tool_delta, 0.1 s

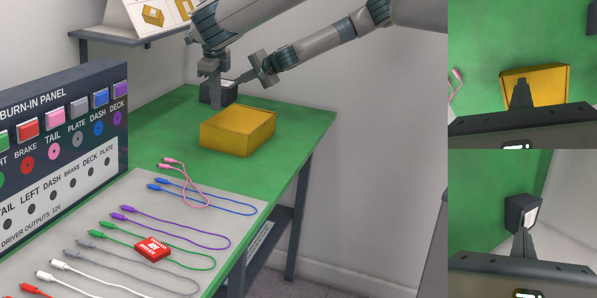R 91 534 1844, -57 53 63, -53 -82 22, 0. L 10 512 1481, 9 98 15, 41 -18 90, 0. Base. Camera 629, 3 40 91, 100 -7 0

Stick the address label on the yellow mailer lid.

R498511495501500499499 L500500500500500500501 B500500500
